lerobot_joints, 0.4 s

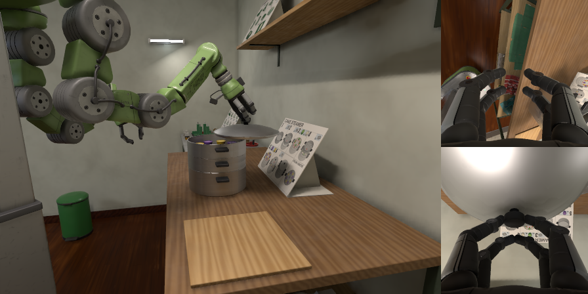R joints 6 -17 83 63 116 123 75, 565 -337 1157, 42 -40 -82, 68 73 -1, 29, tips 19 -22 146, 18 23 146, -18 5 141, -18 -6 141. L joints 20 -10 46 88 146 141 -101, 511 269 1024, 32 -23 -92, 75 -53 40, 30, tips 18 23 147, 18 -23 146, -18 -23 147, -18 23 146. Torso joints 805. Base. Camera -273 -773 1242, 81 55 -21, 56 -83 -2
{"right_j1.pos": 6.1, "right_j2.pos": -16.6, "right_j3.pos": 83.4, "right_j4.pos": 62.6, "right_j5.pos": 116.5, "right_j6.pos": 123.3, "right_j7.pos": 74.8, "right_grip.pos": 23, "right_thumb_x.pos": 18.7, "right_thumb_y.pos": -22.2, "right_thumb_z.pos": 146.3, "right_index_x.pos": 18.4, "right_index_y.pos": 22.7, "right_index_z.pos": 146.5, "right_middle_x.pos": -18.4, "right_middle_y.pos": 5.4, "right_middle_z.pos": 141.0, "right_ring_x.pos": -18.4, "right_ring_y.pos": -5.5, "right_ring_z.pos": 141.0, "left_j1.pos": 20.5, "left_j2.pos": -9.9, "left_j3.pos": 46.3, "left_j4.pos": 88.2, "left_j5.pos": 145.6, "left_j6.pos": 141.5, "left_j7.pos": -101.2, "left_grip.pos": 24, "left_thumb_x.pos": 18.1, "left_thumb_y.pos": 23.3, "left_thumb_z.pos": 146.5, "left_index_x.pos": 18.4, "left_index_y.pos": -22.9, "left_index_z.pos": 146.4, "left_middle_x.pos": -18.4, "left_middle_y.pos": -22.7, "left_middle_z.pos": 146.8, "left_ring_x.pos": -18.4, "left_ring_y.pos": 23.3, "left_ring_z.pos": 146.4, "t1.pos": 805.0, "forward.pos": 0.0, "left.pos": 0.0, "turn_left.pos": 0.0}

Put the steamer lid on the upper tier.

{"right_j1.pos": -7.8, "right_j2.pos": -13.4, "right_j3.pos": 82.4, "right_j4.pos": 60.9, "right_j5.pos": 109.4, "right_j6.pos": 128.1, "right_j7.pos": 78.2, "right_grip.pos": 11, "right_thumb_x.pos": 18.6, "right_thumb_y.pos": -2.1, "right_thumb_z.pos": 138.4, "right_index_x.pos": 18.4, "right_index_y.pos": -7.3, "right_index_z.pos": 133.5, "right_middle_x.pos": -18.4, "right_middle_y.pos": -5.6, "right_middle_z.pos": 135.0, "right_ring_x.pos": -18.4, "right_ring_y.pos": 5.5, "right_ring_z.pos": 135.0, "left_j1.pos": 20.5, "left_j2.pos": -9.9, "left_j3.pos": 46.7, "left_j4.pos": 88.2, "left_j5.pos": 145.2, "left_j6.pos": 142.0, "left_j7.pos": -101.5, "left_grip.pos": 24, "left_thumb_x.pos": 18.1, "left_thumb_y.pos": 23.9, "left_thumb_z.pos": 146.6, "left_index_x.pos": 18.4, "left_index_y.pos": -22.6, "left_index_z.pos": 146.4, "left_middle_x.pos": -18.4, "left_middle_y.pos": -22.9, "left_middle_z.pos": 146.8, "left_ring_x.pos": -18.4, "left_ring_y.pos": 23.6, "left_ring_z.pos": 146.4, "t1.pos": 803.0, "forward.pos": 0.1, "left.pos": 0.2, "turn_left.pos": 0.0}
